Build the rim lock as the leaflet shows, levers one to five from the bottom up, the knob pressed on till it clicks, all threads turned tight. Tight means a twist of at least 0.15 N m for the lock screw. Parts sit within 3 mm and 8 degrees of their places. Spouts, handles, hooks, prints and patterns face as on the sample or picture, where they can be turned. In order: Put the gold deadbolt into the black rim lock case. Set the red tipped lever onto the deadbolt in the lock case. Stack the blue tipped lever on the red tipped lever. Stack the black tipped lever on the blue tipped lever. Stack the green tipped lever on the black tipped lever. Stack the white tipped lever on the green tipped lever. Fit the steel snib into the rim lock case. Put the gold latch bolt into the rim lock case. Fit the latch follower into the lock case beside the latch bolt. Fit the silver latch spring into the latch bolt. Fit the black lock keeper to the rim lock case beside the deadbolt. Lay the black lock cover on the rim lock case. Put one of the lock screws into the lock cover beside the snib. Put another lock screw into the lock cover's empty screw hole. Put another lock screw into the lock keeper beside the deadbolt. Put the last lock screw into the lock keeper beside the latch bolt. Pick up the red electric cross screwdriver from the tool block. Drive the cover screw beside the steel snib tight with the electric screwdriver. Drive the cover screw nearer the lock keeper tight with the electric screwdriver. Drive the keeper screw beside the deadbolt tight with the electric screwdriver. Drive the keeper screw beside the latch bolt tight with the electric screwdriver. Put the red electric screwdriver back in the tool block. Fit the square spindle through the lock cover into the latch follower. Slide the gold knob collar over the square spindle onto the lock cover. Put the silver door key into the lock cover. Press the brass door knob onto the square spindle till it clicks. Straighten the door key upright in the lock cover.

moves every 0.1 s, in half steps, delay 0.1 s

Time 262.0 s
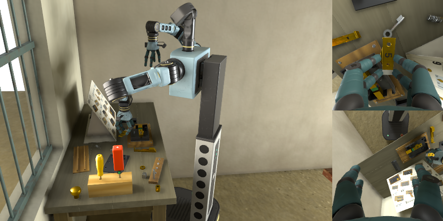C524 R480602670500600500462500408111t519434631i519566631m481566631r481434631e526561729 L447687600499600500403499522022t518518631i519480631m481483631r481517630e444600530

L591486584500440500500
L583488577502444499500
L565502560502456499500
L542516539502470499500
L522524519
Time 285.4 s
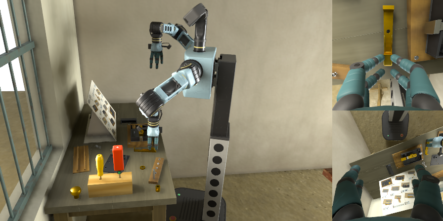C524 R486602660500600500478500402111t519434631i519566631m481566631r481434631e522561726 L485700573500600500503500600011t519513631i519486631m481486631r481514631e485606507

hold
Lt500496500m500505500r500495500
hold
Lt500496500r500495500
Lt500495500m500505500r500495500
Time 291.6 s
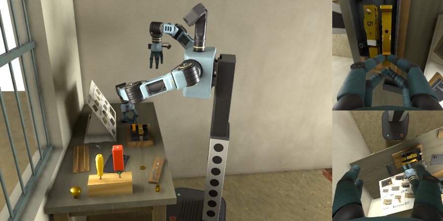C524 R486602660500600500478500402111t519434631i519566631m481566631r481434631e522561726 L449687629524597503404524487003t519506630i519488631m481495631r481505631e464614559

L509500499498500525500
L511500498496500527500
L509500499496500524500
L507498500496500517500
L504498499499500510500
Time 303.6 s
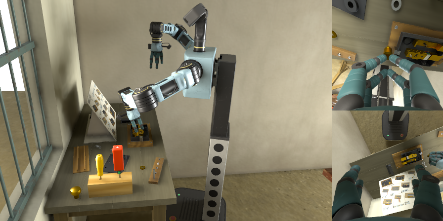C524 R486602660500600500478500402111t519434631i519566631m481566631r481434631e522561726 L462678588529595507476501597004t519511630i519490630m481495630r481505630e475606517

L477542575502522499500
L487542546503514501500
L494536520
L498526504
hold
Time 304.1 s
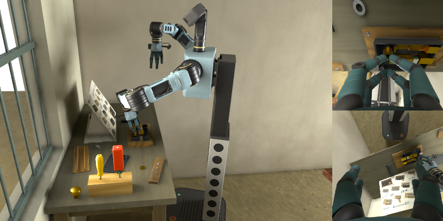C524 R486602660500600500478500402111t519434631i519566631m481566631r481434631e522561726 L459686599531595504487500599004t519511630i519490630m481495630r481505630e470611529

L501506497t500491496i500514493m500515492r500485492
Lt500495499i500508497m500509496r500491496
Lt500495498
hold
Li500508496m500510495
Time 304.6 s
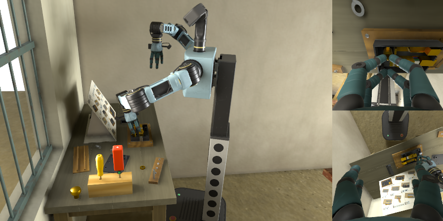C524 R486602660500600500478500402111t519434631i519566631m481566631r481434631e522561726 L459687599531595505487499599004t519510630i519490630m481494630r481506630e470612529

hold
hold
hold
hold
hold
L501500497
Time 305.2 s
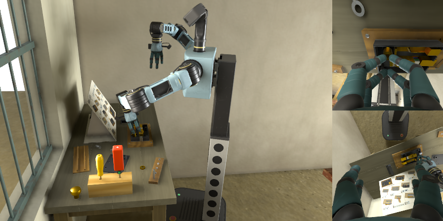C524 R486602660500600500478500402111t519434631i519566631m481566631r481434631e522561726 L459687599531595505487499599004t519510630i519490630m481494630r481506630e470612529

hold
hold
L502498499
hold
hold
L506502498499500506500
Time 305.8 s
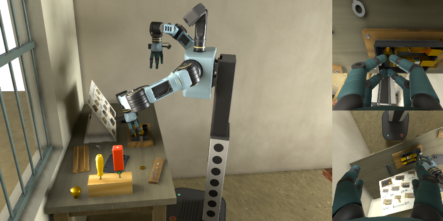C524 R486602660500600500478500402111t519434631i519566631m481566631r481434631e522561726 L459687598531595505487499599004t519511630i519490630m481494630r481506630e470612529

L509504499498502508500
L509508499498502508500
L506512498499502506500
L503510498
L499506498499500503500
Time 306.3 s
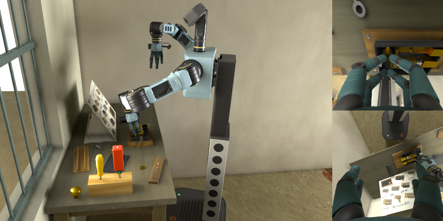C524 R486602660500600500478500402111t519434631i519566631m481566631r481434631e522561726 L460689598526596503488500599004t519511630i519490630m481494630r481506630e470612528

L500504500500500507500
L503504501498500511500
L507504500498500516500
L507504500496500517500
L508504502498500516500
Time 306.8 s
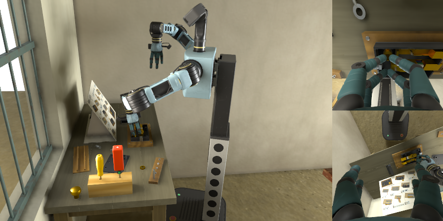C524 R486602660500600500478500402111t519434631i519566631m481566631r481434631e522561726 L460691598519598502488500599004t519511630i519490630m481494630r481506630e471612528

L508502502499500513500
hold
L504500499501500504500
hold
hold
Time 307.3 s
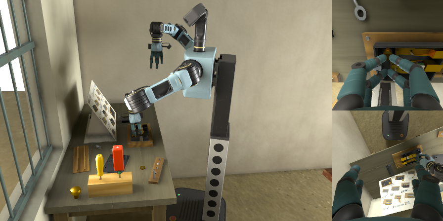C524 R486602660500600500478500402111t519434631i519566631m481566631r481434631e522561726 L460691598512599501488500599004t519511630i519490630m481494630r481506630e471612527

hold
Lt500496498i500507497m500508496r500492496
Lt500499500i500503499m500502498r500499498
Lt500502501i500498501m500494500r500506500
Lt500503501i500496501m500492501r500508501
Lt500503501i500495501
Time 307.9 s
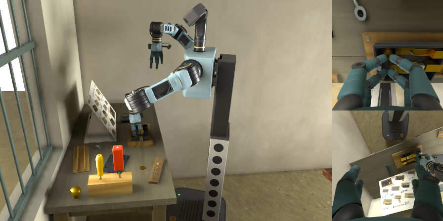C524 R486602660500600500478500402111t519434631i519566631m481566631r481434631e522561726 L460691598512599502488500599007t519512631i519489630m481490630r481510630e471612527

hold
L502494499
L502486499
L501470497r500502500
L499450496500498500500r500501500
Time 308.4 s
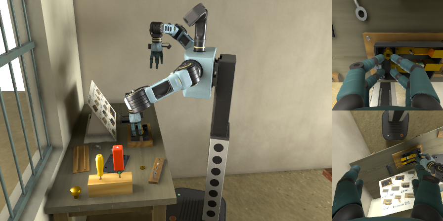C524 R486602660500600500478500402111t519434631i519566631m481566631r481434631e522561726 L460689598512599502488500599012t519514631i519485631m481486631r481514631e471611526

L489448476500488500500t500511500i500489500m500489500r500511500
L471466445500470500500r500511500e518470455
L445490423500456500500
L419506426500446500500
L398514442500444500500i500499500
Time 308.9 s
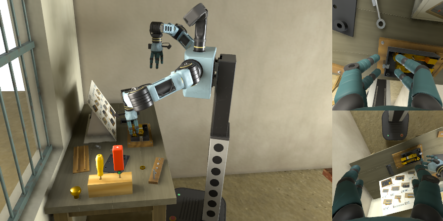C524 R487602660500600500478500402111t519434631i519566631m481566631r481434631e522561726 L452683587511599505465500594033t519525631i519475631m481476631r481524631e475606518

L386516457500444500500
L382516465498444501500
L379516469498444501500
L383516481498446501500
L386514498499446503500
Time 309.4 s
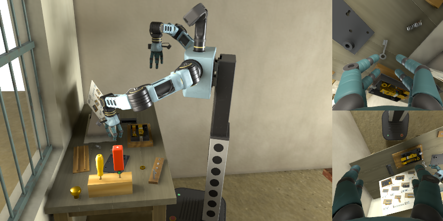C524 R486602660500600500478500402111t519434631i519566631m481566631r481434631e522561726 L425687579510599509429501570034t519525631i519475631m481475631r481525631e472608523

L399514518499450503500
L419514534499456503500
L445516536499468503500
L470520524
L489518512
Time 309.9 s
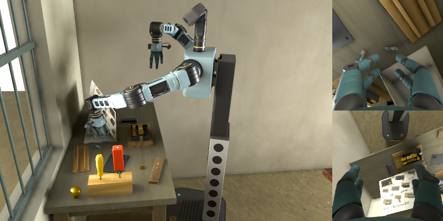C524 R486602660500600500478500402111t519434631i519566631m481566631r481434631e522561726 L408691584507599511411501546034t519525631i519475631m481475631r481525631e466611539

L499510503499498503500
hold
L503500501
hold
hold
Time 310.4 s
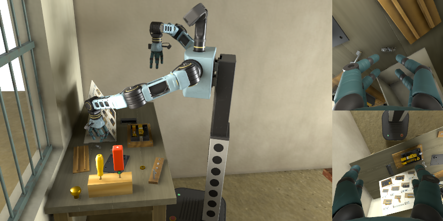C524 R486602660500600500478500402111t519434631i519566631m481566631r481434631e522561726 L407692584505599511411500545034t519525631i519475631m481475631r481525631e466612540

hold
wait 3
L501506502500498500500
L501514502500496500500
L501530504500494500500
L499540503
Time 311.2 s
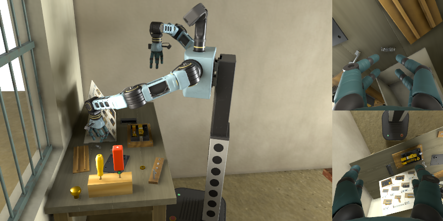C524 R486602660500600500478500402111t519434631i519566631m481566631r481434631e522561726 L407694585505599511410500544034t519525631i519475631m481475631r481525631e466613542

L501540502500496500500
L502530499
L503516501
hold
hold
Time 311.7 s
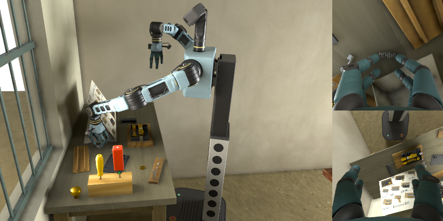C524 R486602660500600500478500402111t519434631i519566631m481566631r481434631e522561726 L407701585506599511409500542034t519525631i519475631m481475631r481525631e466616546

Lm500505500r500495500
hold
Lm500505500r500495500
Lm500505500r500495500
Lm500505500r500495500
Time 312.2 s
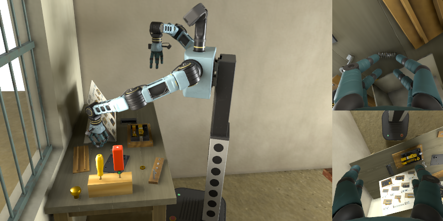C524 R486602660500600500478500402111t519434631i519566631m481566631r481434631e522561726 L407701585505599511409500542034t519525631i519475631m481480631r481520631e466616546

Lm500505500r500495500
Lm500505500r500495500
Lm500505500r500495500
Lm500505500r500495500
Lm500505500r500495500
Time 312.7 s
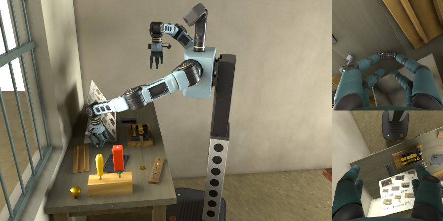C524 R486602660500600500478500402111t519434631i519566631m481566631r481434631e522561726 L407701585505599511409500542034t519525631i519475631m481487631r481513631e466616546

Lm500505500r500495500
Lm500505500r500495500
Lm500505500r500495500
Lt500497499i500503499m500503498r500498498
Lt500494498i500509498m500507496r500493496
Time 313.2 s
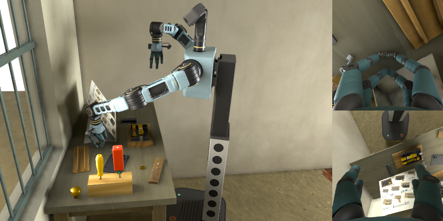C524 R486602660500600500478500402111t519434631i519566631m481566631r481434631e522561726 L407701585505599511409500542034t519525631i519475631m481493632r481507631e466616546

Lm500507496
Lt500495499
Lt500496500i500506499m500509497r500492497
L502498499t500496500i500506499m500510496r500490496
L503492498t500496499i500508498m500511495r500489495
